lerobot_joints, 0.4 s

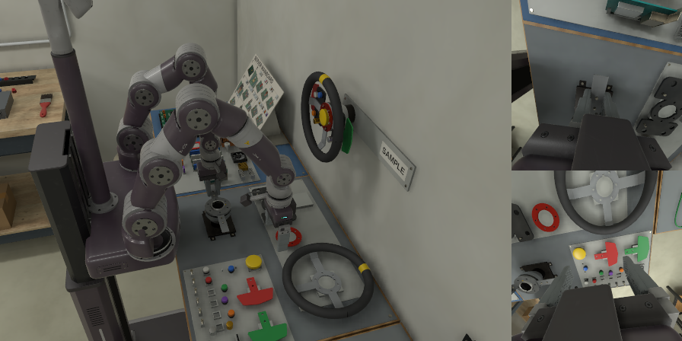R joints 6 20 2 119 0 39 -6, 402 -226 1078, 0 0 -100, 0 -100 0, 94. L joints -9 19 28 132 2 1 96, 294 150 949, 1 0 -100, 100 -1 1, 23. Torso joints 786. Base. Camera 93 -1014 1951, 23 76 -61, 96 -28 2
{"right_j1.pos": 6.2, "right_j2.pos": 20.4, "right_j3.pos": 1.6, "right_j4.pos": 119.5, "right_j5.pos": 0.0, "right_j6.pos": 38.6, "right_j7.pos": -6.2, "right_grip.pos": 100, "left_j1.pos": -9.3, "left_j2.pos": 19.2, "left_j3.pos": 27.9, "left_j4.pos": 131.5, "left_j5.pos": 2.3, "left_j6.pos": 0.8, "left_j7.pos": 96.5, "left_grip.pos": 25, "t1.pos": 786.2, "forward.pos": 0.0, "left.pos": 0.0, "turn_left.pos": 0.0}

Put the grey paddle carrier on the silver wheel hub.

{"right_j1.pos": 6.2, "right_j2.pos": 20.4, "right_j3.pos": 1.6, "right_j4.pos": 119.4, "right_j5.pos": 0.0, "right_j6.pos": 38.6, "right_j7.pos": -6.2, "right_grip.pos": 100, "left_j1.pos": -9.3, "left_j2.pos": 18.6, "left_j3.pos": 31.8, "left_j4.pos": 128.7, "left_j5.pos": 3.1, "left_j6.pos": 0.2, "left_j7.pos": 95.7, "left_grip.pos": 0, "t1.pos": 786.2, "forward.pos": 0.1, "left.pos": 0.0, "turn_left.pos": 0.0}
